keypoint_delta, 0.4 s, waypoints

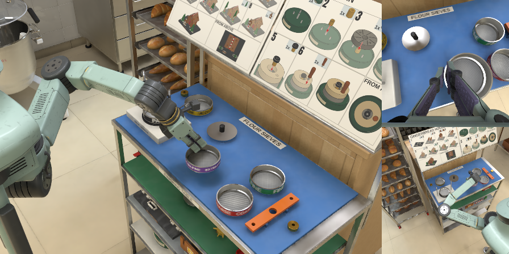R 20 865 997, 50 84 21, 38 0 -93, 5. Camera 962, 0 63 78, 100 0 0

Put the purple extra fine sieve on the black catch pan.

R465424537481500523486500538
